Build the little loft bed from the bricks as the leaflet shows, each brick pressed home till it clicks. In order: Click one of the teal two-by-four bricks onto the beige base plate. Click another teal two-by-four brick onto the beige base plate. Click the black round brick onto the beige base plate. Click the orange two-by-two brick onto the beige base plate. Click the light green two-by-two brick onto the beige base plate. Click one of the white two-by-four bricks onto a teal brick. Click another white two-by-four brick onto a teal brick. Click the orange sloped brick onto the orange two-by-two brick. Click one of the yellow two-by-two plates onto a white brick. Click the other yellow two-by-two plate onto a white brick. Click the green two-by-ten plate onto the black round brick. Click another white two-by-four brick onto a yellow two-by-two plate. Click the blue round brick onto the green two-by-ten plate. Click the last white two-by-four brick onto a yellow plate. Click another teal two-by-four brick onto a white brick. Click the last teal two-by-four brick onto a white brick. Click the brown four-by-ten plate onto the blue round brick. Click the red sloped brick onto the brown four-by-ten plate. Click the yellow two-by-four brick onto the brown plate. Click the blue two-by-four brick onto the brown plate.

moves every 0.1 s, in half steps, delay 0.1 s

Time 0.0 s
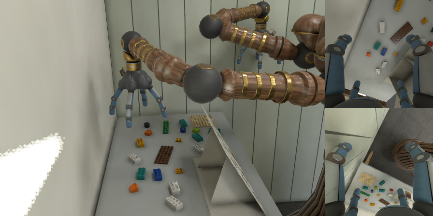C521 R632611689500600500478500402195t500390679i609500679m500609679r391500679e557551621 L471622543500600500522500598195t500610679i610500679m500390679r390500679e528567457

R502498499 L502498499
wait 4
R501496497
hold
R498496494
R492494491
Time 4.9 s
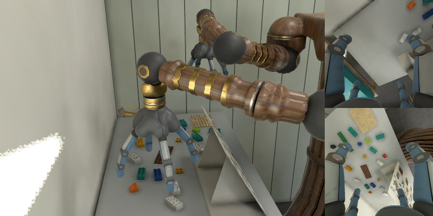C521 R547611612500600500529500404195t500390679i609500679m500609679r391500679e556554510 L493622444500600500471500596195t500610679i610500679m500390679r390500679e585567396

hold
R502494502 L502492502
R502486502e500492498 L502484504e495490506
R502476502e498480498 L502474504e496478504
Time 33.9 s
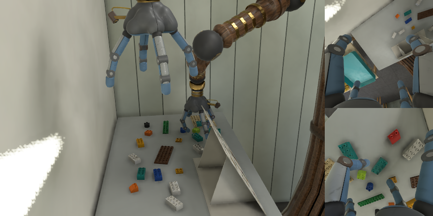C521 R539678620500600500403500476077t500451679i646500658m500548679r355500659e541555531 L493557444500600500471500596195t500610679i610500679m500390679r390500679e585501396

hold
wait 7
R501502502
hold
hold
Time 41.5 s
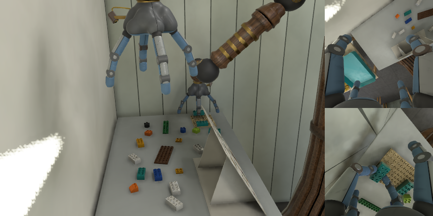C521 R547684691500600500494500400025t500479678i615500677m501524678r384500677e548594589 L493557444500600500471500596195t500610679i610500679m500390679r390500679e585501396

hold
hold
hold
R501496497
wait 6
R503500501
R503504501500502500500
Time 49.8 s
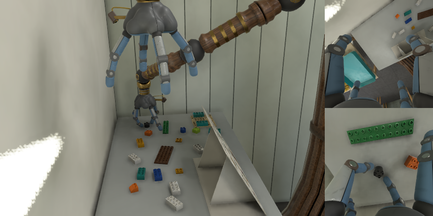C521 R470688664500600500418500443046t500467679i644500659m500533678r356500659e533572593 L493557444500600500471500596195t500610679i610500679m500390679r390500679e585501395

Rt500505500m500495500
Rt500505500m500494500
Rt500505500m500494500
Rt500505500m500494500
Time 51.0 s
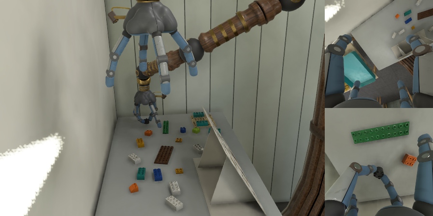C521 R470682664500600500418500443025t500478678i633500667m500522678r368500669e532571590 L493557444500600500471500596195t500610679i610500679m500390679r390500679e585501395

R520482500500504500500i492500505
R535478504500508500500
R562476507500516500500i494500503r505500503
R590476509499522498500i494500503r506500503
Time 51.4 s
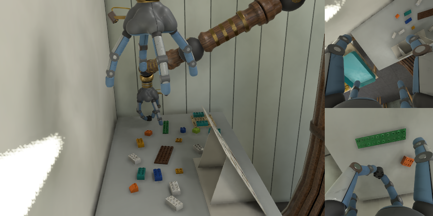C521 R476678665500600501415500447025t500478678i625500673m500522678r370500670e531569585 L493557444500600500471500596195t500610679i610500679m500390679r390500679e585501395

R602480511499524498500
R604486512499524498500i495500502r505500502e507508468
R605490513499524498500i496500502r506500503e510512473
R605492513499524498500i496500502r506500503
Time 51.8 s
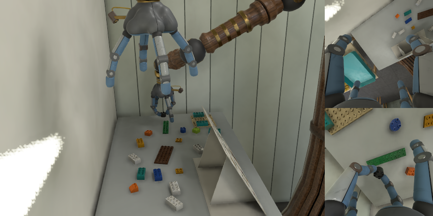C521 R498674668500600500407500464025t500478678i619500676m500522678r378500674e531569576 L493557444500600500471500596195t500610679i610500679m500390679r390500679e585501395

R604494512499524498500r506500502
R603496514499524498500
R603500512499524498500
R604502512499524498500e507514501
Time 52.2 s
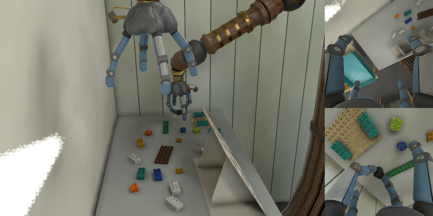C521 R520673671500600500402500481025t500478678i616500677m500522678r385500677e532570573 L493557444500600500471500596195t500610679i610500679m500390679r390500679e585501396

R604504512501524497500
R603508512500522500500
R603512512500522500500
R598516512499522498500e509520520
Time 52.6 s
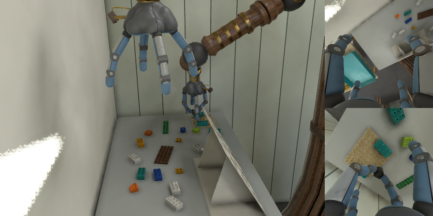C521 R543675673499600500400499499025t500478678i616500677m500522678r385500677e533573574 L493557444500600500471500596195t500610679i610500679m500390679r390500679e585501396

R571516507499516498500
R544514504499510498500
R519508502
R507508501500502500500
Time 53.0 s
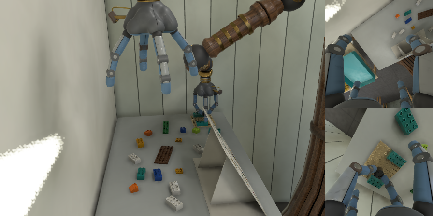C521 R556679675500600500401500510025t500478678i616500677m500522678r385500677e535576579 L493556444500600500471500596195t500610679i610500679m500390679r390500679e585501396

R504512498
R504516498
R502516499
R502512499
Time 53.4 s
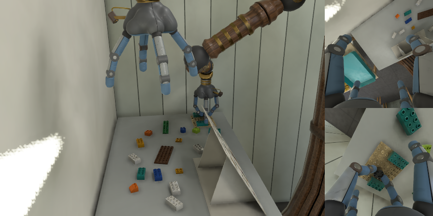C521 R556682675500600500401500511025t500478678i616500677m500522678r385500677e536577580 L493557444500600500471500596195t500610679i610500679m500390679r390500679e585501396

R502506499
R502502499
hold
hold
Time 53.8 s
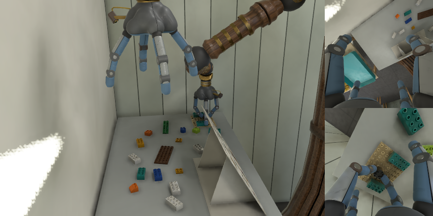C521 R556684675500600500401500511025t500478678i616500677m500522678r385500677e536578580 L493557444500600500471500596195t500610679i610500679m500390679r390500679e585501396

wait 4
R501502502
R499506503
R501506502
R502506499
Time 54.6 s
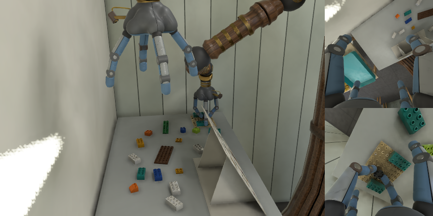C521 R556685675500600500401500511025t500478678i616500677m500522678r385500677e536578580 L493557444500600500471500596195t500610679i610500679m500390679r390500679e585501396

R502506499
R502506499
R502504499
R502502499
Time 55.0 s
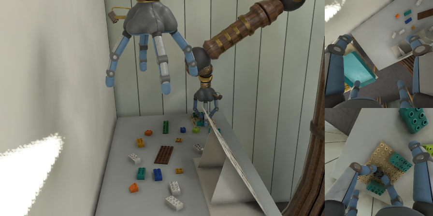C521 R556686675500600500401500511025t500478678i616500677m500522678r385500677e537579581 L493557444500600500471500596195t500610679i610500679m500390679r390500679e585501396

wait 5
R502506499
R502512499
R502518499
R502522499e509514496
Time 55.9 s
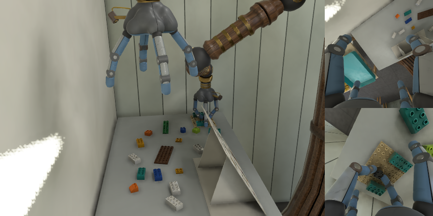C521 R556687675500600500401500511025t500478678i616500677m500522678r385500677e537579581 L493557444500600500471500596195t500610679i610500679m500390679r390500679e585501396

R502522499
R502526499500500500500
hold
hold
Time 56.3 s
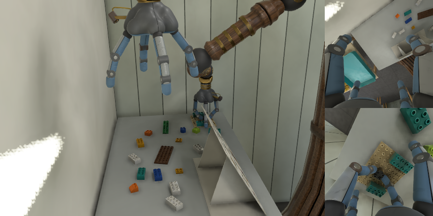C521 R556688675500600500401500511025t500479677i616500677m500523677r385500677e538580581 L494557443500600500471500596195t500610679i610500679m500390679r390500679e585501396

hold
R500512500t500509496m500484493
R500500500t500501500m500499500
R502500499t500499500m500501500
R502500499t500499499m500501500
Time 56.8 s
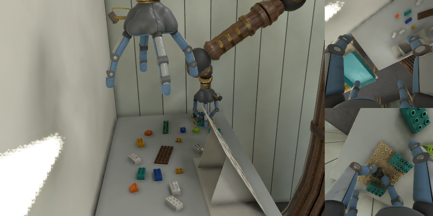C521 R556687675500600500401500511027t500478678i616500677m500524678r385500677e537580581 L493557443500600500471500596195t500610679i610500679m500390679r390500679e585502396

R502492499t500499499m500502500
R502484499t500498500i502500499m500503500r498500499
R502472499t500492500i515500492m500508500r486500493
R502466499t500491501i520500488r483500491
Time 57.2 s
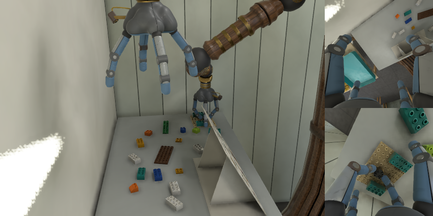C521 R556686675500600500401500511031t500475677i616500677m500526678r385500676e537579580 L493556444500600500471500596195t500610679i610500679m500390679r390500679e585501396

R499474498i520500487m500505501r479500488
R498484496500498500500i516500489r486500491
R487484491500492500500t500499501i511500492r488500491e500498480
R471480485500486500500i506500495r493500494e500496471
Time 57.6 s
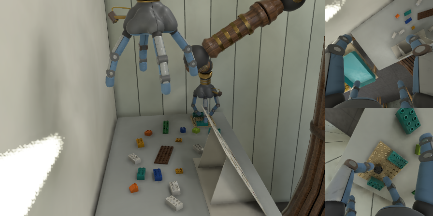C521 R555680675500600500401500510047t500467678i639500663m500533679r362500664e535576579 L493556444500600500471500596195t500610679i610500679m500390679r390500679e585501396

R445482472500476500500e501490458
R422484463500468500500i502500498r498500498e502488451
R409486456500464500500e503490448
R409490456500464500500r499500499e504492452
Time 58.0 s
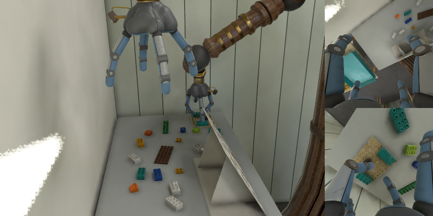C521 R544677670500600500400500493048t500466679i643500661m500533679r355500658e535575571 L493556444500600500471500596195t500610679i610500679m500390679r390500679e585501396

R407492457500466500500e504492461
R409496456500466500500e505494467
R408498458499466503500i503500497e505496472
R408498458499466503500e504498480
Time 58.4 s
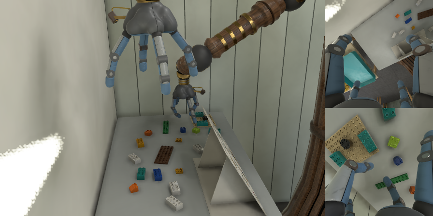C521 R523675660501600500406501466048t500466679i644500660m500533679r354500658e536573562 L493557444500600500471500596195t500610679i610500679m500390679r390500679e585501396

R406498459500464500500e504498485
R406500457500464500500e502498490
R408502458499466503500e499498498
R408502458499466503500e497498503
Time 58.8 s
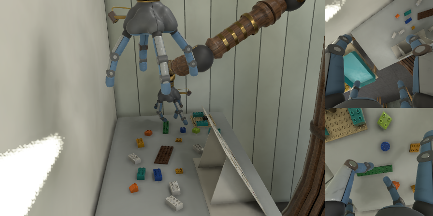C521 R502676651501600500419501442048t500466679i644500660m500533679r354500658e537573558 L493557444500600500471500596195t500610679i610500679m500390679r390500679e585501396

R406502459501464502500e496498511
R412504461501466502500e496500515
R431506470499474503500
R456510481499482503500
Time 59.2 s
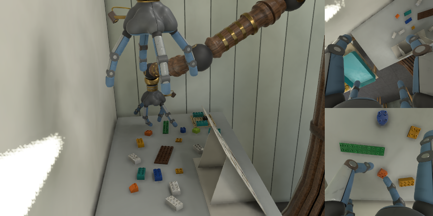C521 R481677642501600500437501422048t500466679i644500660m500533679r354500658e536572560 L493556444500600500471500596195t500610679i610500679m500390679r390500679e585501395

R478508490499490503500
R494504496
R500500500
R502500499501500502500
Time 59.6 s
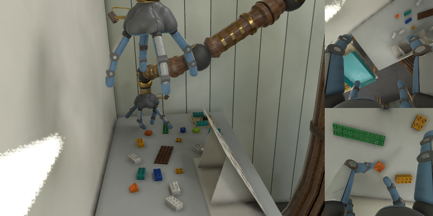C521 R474679639501600500444500417048t500466679i644500660m500533679r354500658e536572563 L493557444500600500471500596195t500610679i610500679m500390679r390500679e585501395

hold
hold
hold
hold
hold
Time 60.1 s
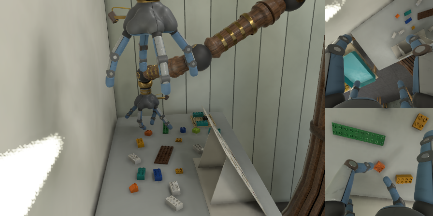C521 R474679639500600500444500417048t500466679i644500660m500533679r354500658e536572562 L493557444500600500471500596195t500610679i610500679m500390679r390500679e585501395

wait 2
R502504499
R501512497
R501520497
R501524497
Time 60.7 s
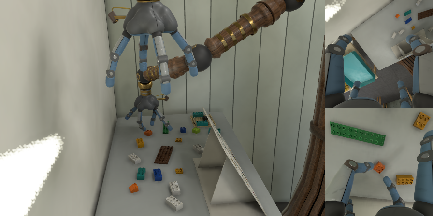C521 R474681638500600500444500417048t500466679i644500660m500533679r354500658e536573563 L493557444500600500471500596195t500610679i610500679m500390679r390500679e585501395

R502526499
R502524499
R504518500
R504510498
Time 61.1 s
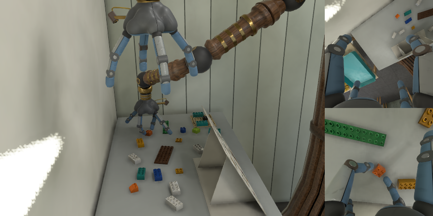C521 R474687638500600500444500417048t500466679i644500660m500533679r354500658e537575565 L493557444500600500471500596195t500610679i610500679m500390679r390500679e585501395

hold
R503498501
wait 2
R502498499
hold
Rt500503500i502500498m500497500
Rt500505500m500495500
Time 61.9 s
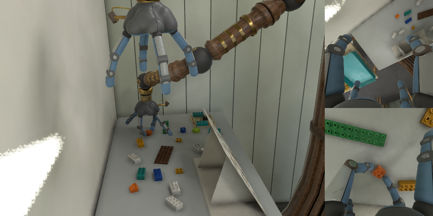C521 R474688638500600500444500417047t500466679i643500660m500533679r354500658e537576566 L493557444500600500471500596195t500610679i610500679m500390679r390500679e585501395

R502500499t500505500m500495500
Rt500505500i503500497m500495500
R503498501t500505500m500495500
Rt500505500m500495500
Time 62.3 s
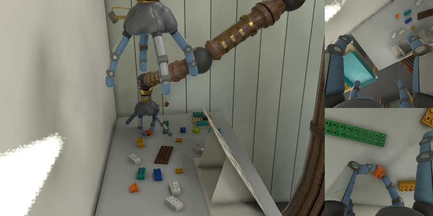C521 R474688638500600500444500417035t500473679i642500661m500527679r354500658e537576566 L493557444500600500471500596195t500610679i610500679m500390679r390500679e585501395

Rt500505500m500495500
Rt500503500m500494500
R502496499t500507496i503500497m500489494r502500502
R502492499t500515491i499500501m500478487r507500506
R502484499t500521487i495500504m500470480r508500506
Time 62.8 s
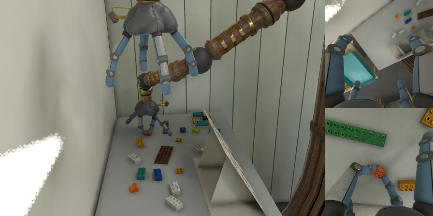C521 R474688638500600500444500417028t500476680i641500662m500524680r354500658e537576566 L493557444500600500471500596195t500610679i610500679m500390679r390500679e585501395

R502470499i493500505m501472482r508500506
R504460498t500521488i493500505m501471482r508500506
R506468499i492500506r508500505
R507480501500498500500i492500505r508500505
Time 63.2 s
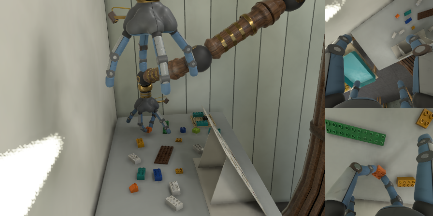C521 R474682638500600500444500417025t500478678i634500667m499523678r364500666e536574563 L493557444500600500471500596195t500610679i610500679m500390679r390500679e585501395

R518482505500496500500i494500504r508500505
R532480507500494500500r508500505
R561478514500490500500i497500502r509500505e513512476
R588478519499484498500i498500501r509500504
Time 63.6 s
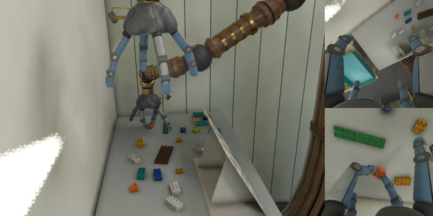C521 R477678639500600500446500416025t500478678i627500672m499523678r374500672e536572560 L493557444500600500471500596195t500610679i610500679m500390679r390500679e585501395

R601482524499482498500
R602486526500482500500i499500500r504500502
R604492525500480500500i498500501e524528485
R602492526499480498500i497500501e526532490
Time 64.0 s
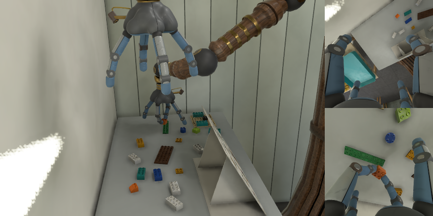C521 R498675644499600500458500409025t500478678i624500673m499523678r383500676e541576553 L493556444500600500471500596195t500610679i610500679m500390679r390500679e585501395

R601494524499480498500i496500502e526534495
R602496526499480498500
R602500526501480497500i496500502
R601502524499482498500
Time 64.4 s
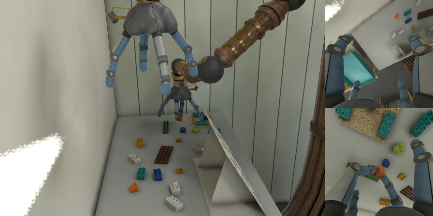C521 R520673650499600500473500404025t500478678i620500675m499523678r384500677e547583551 L493557444500600500471500596195t500610679i610500679m500390679r390500679e585501396

R603504523499482498500e530540508
R602506526500480500500e535546510
R602508526500480500500e535544515
R599510523499482498500e534540517
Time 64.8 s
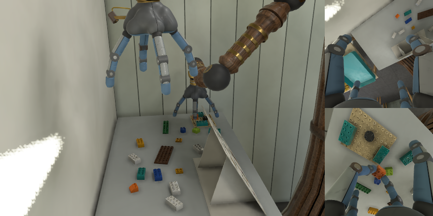C521 R542674655499600500488500401025t500478678i618500677m499523678r384500677e554592553 L493557444500600500471500596195t500610679i610500679m500390679r390500679e585501396

R582514520499486498500e531534514
R559516515499490498500e525528511
R535514508500494500500e514516507
R514508502500498500500
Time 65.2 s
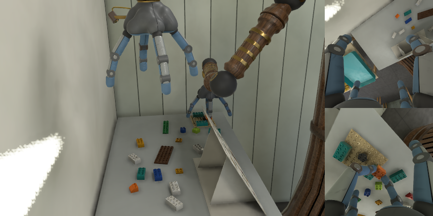C521 R560677659500600500499500400025t500478678i618500677m499523678r384500677e560600556 L493557444500600500471500596195t500610679i610500679m500390679r390500679e585501396

R504504500
hold
R503500501
R503500501
